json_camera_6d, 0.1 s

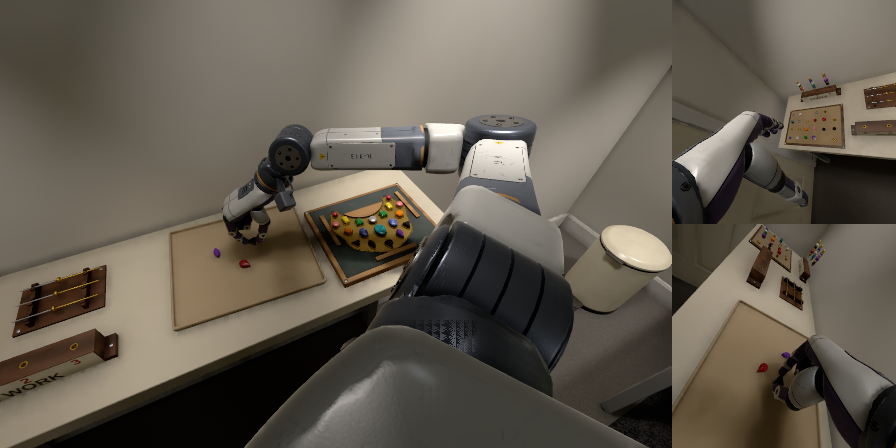R -176 30 670, -1 70 72, -99 10 -10, 6, tips 15 31 124, 16 60 125, 6 44 71, -10 40 63, -21 40 57. L -579 159 110, 0 69 72, 86 37 -36, 96, tips 15 12 123, 21 -106 124, 4 -106 125, -13 -107 122, -28 -104 102. Head -59 46. Camera 567, 0 -70 -72
{"right": {"position": [-0.176, 0.030, 0.670], "rotation": [0.140, 0.711, -0.689, -0.990, 0.096, -0.102], "gripper": 0.006, "thumb": [0.015, 0.031, 0.124], "index": [0.016, 0.060, 0.125], "middle": [0.006, 0.044, 0.071], "ring": [-0.010, 0.040, 0.063], "little": [-0.021, 0.040, 0.057]}, "left": {"position": [-0.579, 0.159, 0.110], "rotation": [0.515, -0.617, 0.595, 0.857, 0.370, -0.358], "gripper": 0.096, "thumb": [0.015, 0.012, 0.123], "index": [0.021, -0.106, 0.124], "middle": [0.004, -0.106, 0.125], "ring": [-0.013, -0.107, 0.122], "little": [-0.028, -0.104, 0.102]}, "head": [-1.030, 0.802]}

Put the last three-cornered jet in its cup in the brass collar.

{"right": {"position": [-0.128, 0.028, 0.673], "rotation": [0.098, 0.711, -0.696, -0.995, 0.072, -0.066], "gripper": 0.003, "thumb": [0.015, 0.033, 0.123], "index": [0.015, 0.059, 0.125], "middle": [0.006, 0.043, 0.071], "ring": [-0.010, 0.040, 0.063], "little": [-0.021, 0.040, 0.058]}, "left": {"position": [-0.580, 0.160, 0.110], "rotation": [0.514, -0.617, 0.596, 0.858, 0.369, -0.358], "gripper": 0.096, "thumb": [0.015, 0.012, 0.123], "index": [0.021, -0.106, 0.124], "middle": [0.004, -0.106, 0.125], "ring": [-0.013, -0.107, 0.122], "little": [-0.028, -0.104, 0.102]}, "head": [-1.027, 0.802]}
